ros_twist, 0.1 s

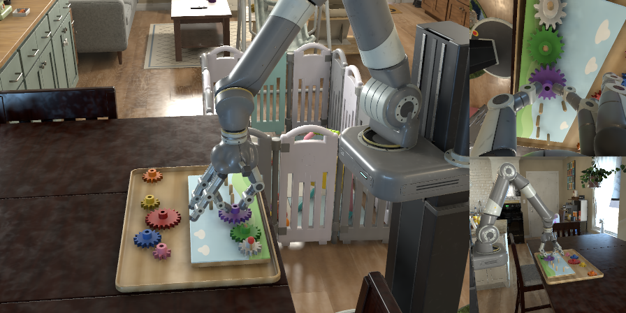R 496 28 70, 0 0 -100, 100 -1 0, 17, tips 0 -22 175, 30 108 170, 0 18 177, -30 99 175. Base. Camera 815 1259 845, -22 -86 -45, -97 26 -1

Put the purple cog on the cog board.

twist: {linear: {x: 0.001, y: 0.000, z: -0.023}, angular: {x: 0.00, y: 0.00, z: 0.00}}
gripper: {position: 0.002}
thumb: {thumb_x: 0.000, thumb_y: 0.000, thumb_z: 0.000}
index: {index_x: 0.000, index_y: 0.000, index_z: 0.000}
middle: {middle_x: 0.000, middle_y: 0.000, middle_z: 0.000}
ring: {ring_x: 0.000, ring_y: 0.000, ring_z: 0.000}
cmd_vel: {linear: {x: 0.000, y: 0.000}, angular: {z: 0.00}}
